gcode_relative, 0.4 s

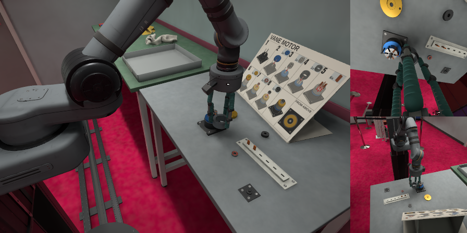R 593 -11 77, 0 0 -100, 86 -51 0, 56. Base. Camera 209 -477 535, 32 73 -60, 90 -43 -5

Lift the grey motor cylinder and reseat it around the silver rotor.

G91 G1 X0.9 Y5.2 Z0.3 A0.0 B0.0 C0.0 S47.4
